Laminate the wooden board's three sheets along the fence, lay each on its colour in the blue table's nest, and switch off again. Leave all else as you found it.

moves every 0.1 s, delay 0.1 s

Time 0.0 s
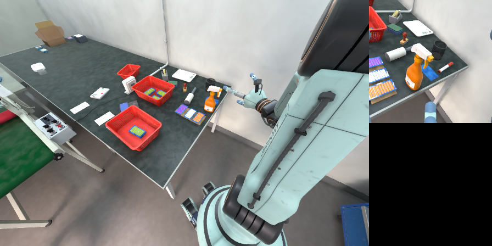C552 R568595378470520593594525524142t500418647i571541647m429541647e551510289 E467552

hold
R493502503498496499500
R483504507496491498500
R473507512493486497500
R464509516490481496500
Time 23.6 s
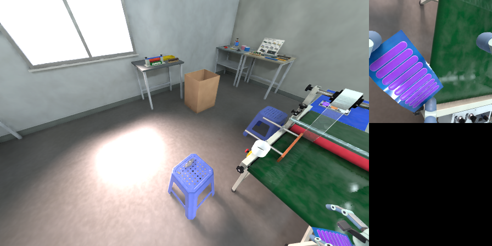C542 R624634266510586549594475524120t500430647i558533647m442534646e563519204 E560542

B555531500
B552529500
B549527500
B546525500
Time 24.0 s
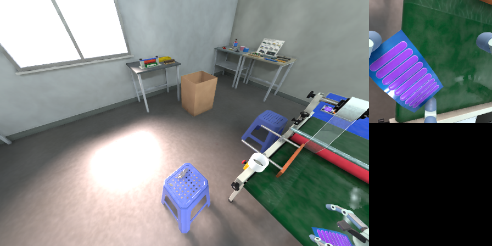C542 R623634266510587549594475524120t500430647i558533647m442534646e564519206 E560542

B542523500
B538521500
B534519500
B529516500
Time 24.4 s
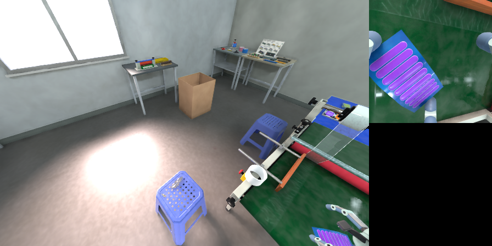C542 R623634266510586549594475524120t500430647i558533647m442534646e564519206 E560542

B525514499
B520511499
B516508500
B510505500
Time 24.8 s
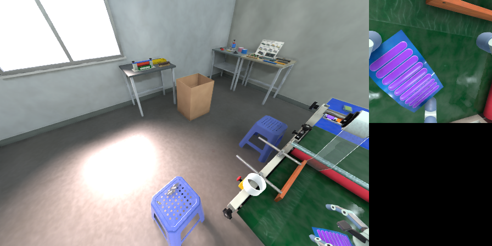C542 R623634266510587549594475524120t500430647i558533647m442534646e563519204 E560542

B504503500
hold
hold
hold
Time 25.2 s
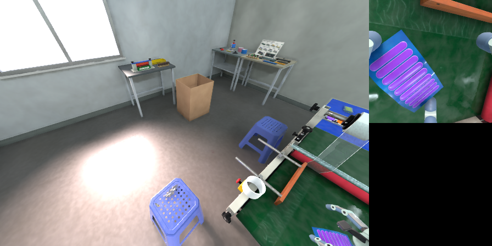C542 R624634266510586549594475524120t500430647i558533647m442534646e563519204 E560542

hold
hold
hold
E497500
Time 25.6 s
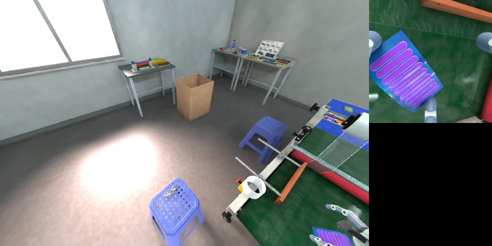C542 R624634266510586549594475524120t500430647i558533647m442534646e563519204 E560542

E480502
E452506
E418510
E388513
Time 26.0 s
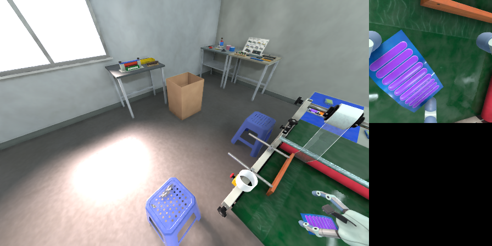C543 R618633280504586550590475535120t500430647i558533647m442534646e565519212 E553543

E365516
E354517
E355517
E370516
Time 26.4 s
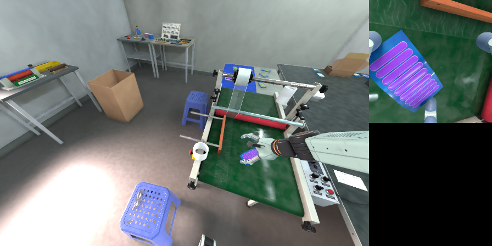C546 R580632331480586546563475574120t500430647i558533647m442534646e566518245 E525546

E394513
E427509
hold
hold
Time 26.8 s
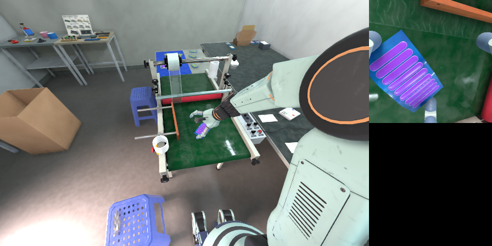C550 R522631358460586531519475595120t500430647i558533647m442534646e550516276 E496550

hold
hold
hold
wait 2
R496504503500493501500
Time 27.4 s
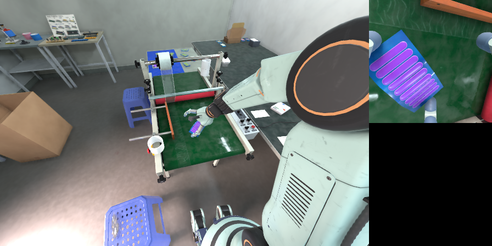C550 R514631359458586528514475596120t500430647i558533647m442534646e548516279 E493550

R491508506501486502500
R488512508501481503500
R485514510500477504500
R484515511500475504500
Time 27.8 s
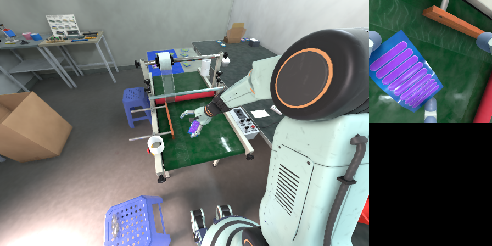C550 R510634361452585521496474597120t500430647i558533647m442534646e547520286 E493550

R483516511501474504500
R483516510501474504500
R482517511501475504500
R478523514501478503500
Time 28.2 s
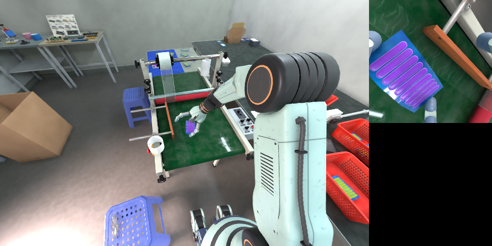C550 R502641365442582497457472586120t500430647i557533647m442534646e546531300 E493550

R475528515501482503500
R477527512501490502500
R484521508500497501500
R492511504
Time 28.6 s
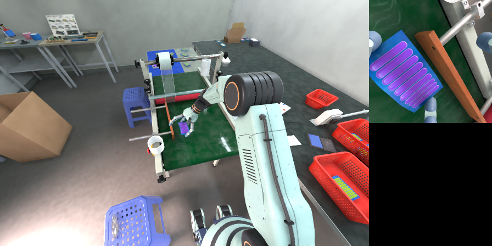C550 R492653370442580485440470574120t500430647i557533647m442534646e541547312 E493550

hold
R500500500
hold
R499501501
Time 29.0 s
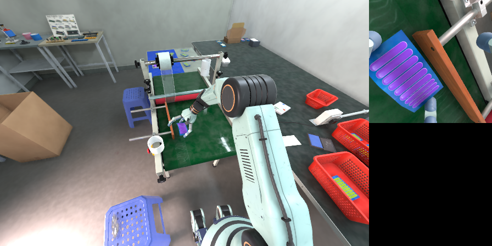C550 R491654371442580485440470574120t500430647i557533647m442534646e540550314 E493550

R493507508
R487513516
R482519521
R480522522
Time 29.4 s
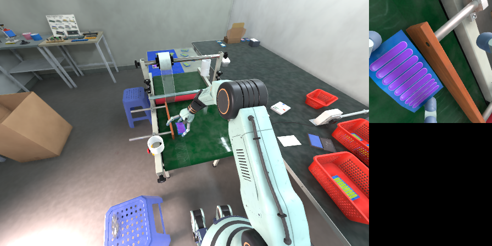C550 R487658376442580485440470575120t500430647i557533647m442534646e538554317 E493550

R485520516
R492515509501500500500
R496508504
hold
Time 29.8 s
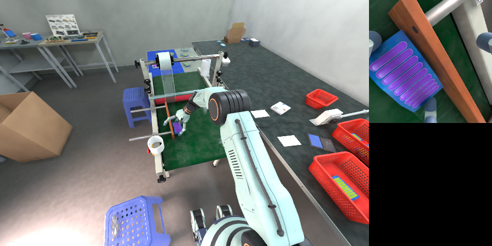C550 R481666382442580485440470574120t500430647i557533647m442534646e535566322 E493550

R500500500
hold
hold
R500502500
R499505500
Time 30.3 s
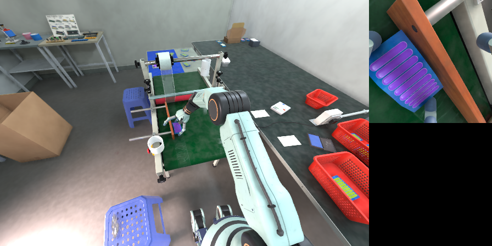C550 R481666382442580485440470574120t500430647i557533647m442534646e535567322 E493550

R499505500
R500505500
R500505500
R500505500
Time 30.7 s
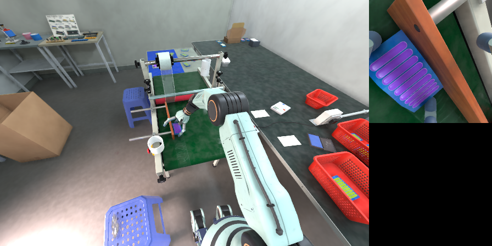C550 R481669382442580485440470574120t500430647i557533647m442534646e534568322 E493550

R500504500
R500500500
hold
hold
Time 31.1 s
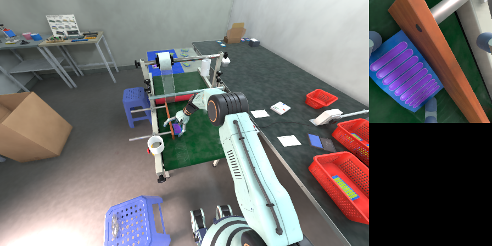C550 R481669382442580485440470574120t500430647i557533647m442534646e534569323 E493550

hold
hold
hold
R497499499
R494498498m500500501
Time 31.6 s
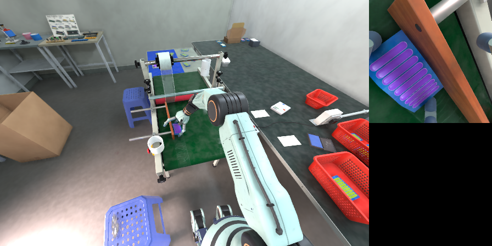C550 R481669382442580485440470574120t500430647i557533647m442534646e534568323 E493550

R494498498t500498500i502501500m498501500
R497499499t500496500i504502500m497502500
Rt500492500i508504500m492504500
R500499500t500489500i512507500m487507500
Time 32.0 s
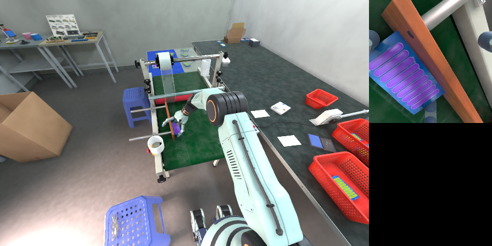C550 R479668381442580485440470574126t500427646i560535647m439535646e533568322 E493550

R501495500m491505500
R502489500t500496500
R505483501
R507481502
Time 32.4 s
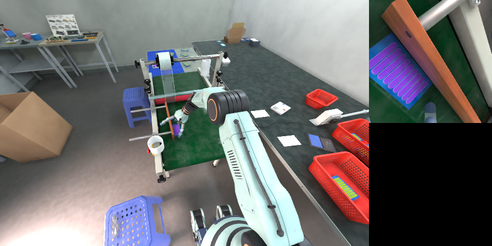C550 R479665381442580485440470574142t500417646i571541647m428541646e534566322 E493550

R505488501
hold
hold
R500500500
R502499500t500506500i495497500m506497500
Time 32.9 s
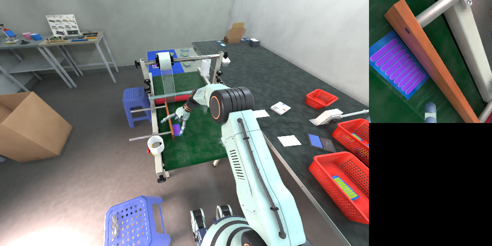C550 R481661382442580485440470574142t500418647i571541647m428541646e535563320 E493550

R512495500500502499500t500512500i489494500m511494500
R525491499500504497500t500512500m510494500
R538488499499506495500t500510500i492495499m509494500
R545485499499507494500t500506500i491495499m510494500
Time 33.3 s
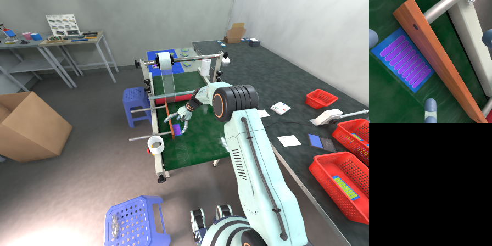C550 R487658382443581487442471576127t500428647i562536647m438536647e538559319 E493550

R549484499499507493500t500505500i491495500m510494500
R550486498499507492500t500505500i490494500m510495500
R551489498498508492500t500506500i490494500m510495500
R551493498498509492500t500507500i490494500m510494500
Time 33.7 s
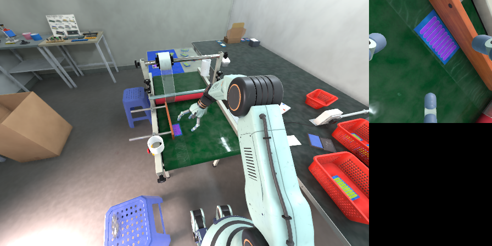C550 R508652381450586492448477582105t500436647i552530647m449529647e546549315 E493550

R552498499499509492500t500508500i490494500m510494500
R550502499499509492500t500509500i490494500m510494500
R552503499498509491500t500509500i490494500m510494500
R552503498498509491500t500509500i490494500m511494500
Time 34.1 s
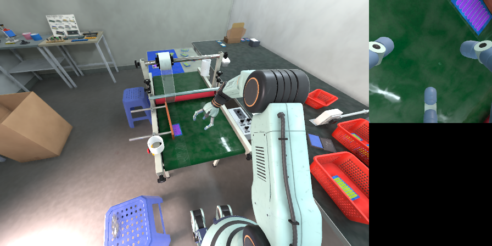C550 R531651381459591497458484589081t500445647i540523647m461523647e554544312 E493550

R551503498499509491500t500510500i489494500m511494500
R550503499499509491500t500512500i490494500m506497500
R551502499499509491500t500512500i495497500m505497500
R552502499498509491500t500513500i497498500m503498500
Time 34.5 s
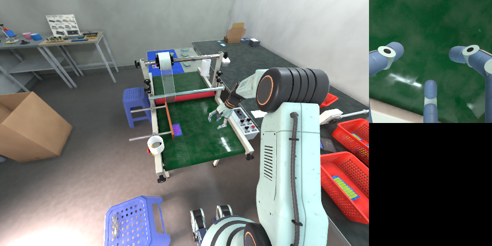C550 R554652380471596500469491595055t500458647i528516647m472516647e561543310 E493550

R551502499498509491500t500502499i497498499m504498499
R551503498499509491500t500506498i490494497m511494497
R550503498499509492500t500504499i497498499m503498499
R551503499499509492500t500511498i491495497m509495497
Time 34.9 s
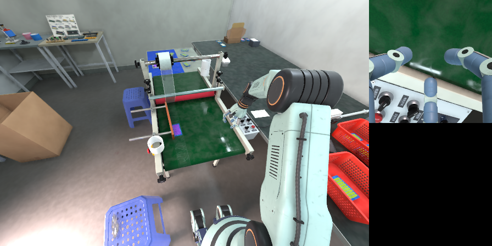C550 R577654380483599501482496598041t500467646i523513646m477513646e568544310 E493550

R551503499499509491500t500502501i505503501m495503501
R548503499499509491500
R538503499499507493500i506504502
R527501499499505495500
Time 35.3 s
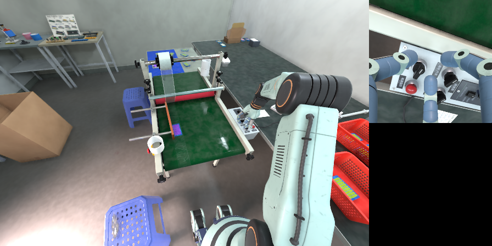C550 R599655379495600501495499600035t500473646i521512645m479513646e575547310 E493550

R513500499
R503500500
hold
hold
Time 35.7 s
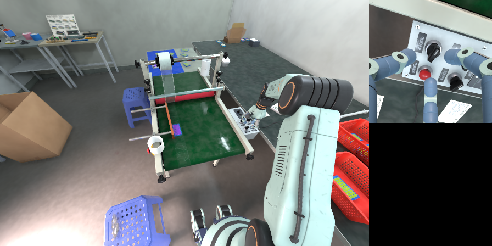C550 R607655379499600500500500600040t500472647i524514646m476514646e578548311 E493550

R500500500
R500502500
R500508501500501500500
R499514502
R499515502
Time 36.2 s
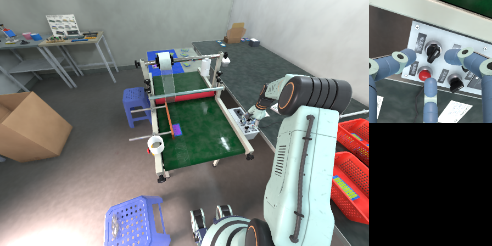C550 R607657379500600500500500600040t500472647i524514646m476514646e578549311 E493550

R500513501
R500512500
R500511500
R500507500
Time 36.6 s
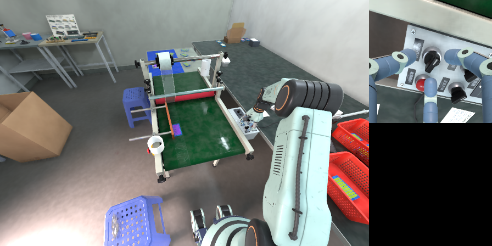C550 R607662380500600500501500600040t500472647i524514646m476514646e579553313 E493550

hold
hold
Rt500505500i496498500m503498500
hold
Rt500505500i496497500
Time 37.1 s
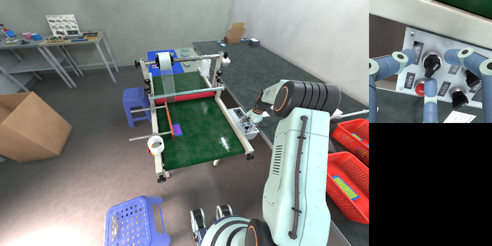C550 R607665380500600500501500600040t500472647i524514646m476514646e579553314 E493550

Rt500505500i496497500m503498500
Rt500505500i496497500m503498500
Rt500505500i496498500m503498500
Rt500505500i501500500m503498500
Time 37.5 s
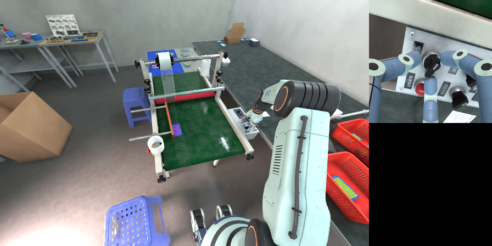C550 R607665380500600500501500600029t500479647i519511647m479512646e579553313 E493550

R500500500t500505500i501500500m499500500
Rt500505500
Rt500505500
Rt500505500
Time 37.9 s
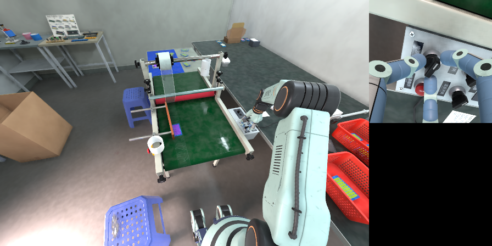C550 R607664380500600500501500600024t500486647i520511647m480511647e579553313 E493550

Rt500505500
Rt500506497i491495496m508496497
Rt500506496i489494495m510495496
R500501500500502500500t500506496i488494495m511494496
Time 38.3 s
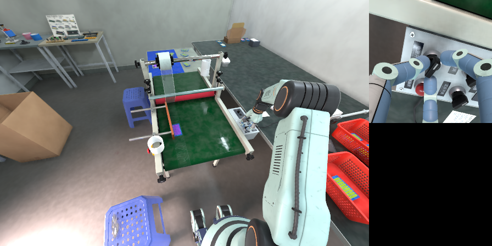C550 R607664380500600500501500600021t500490647i519511647m479512646e579553314 E493550

R500500500500512500500i488494495m511494496
R500500500500524500500t500507497i487494494m511493495
R500500500500533499500i486494493m512492494
R500500500500539499500t500508496i485494493m512490494
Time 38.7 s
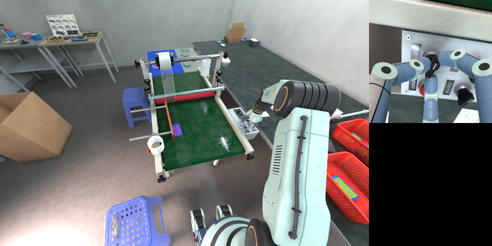C550 R607665380500600500520500598017t500492645i518508646m482512646e579554314 E493550

R499500500500542500500t500510495i490492495m512490494
R499500500500542500500t500511494i490492495m512490493
R500500500500540500500t500512493i489492494
R500500500500538500500t500513493i488491493m513489492
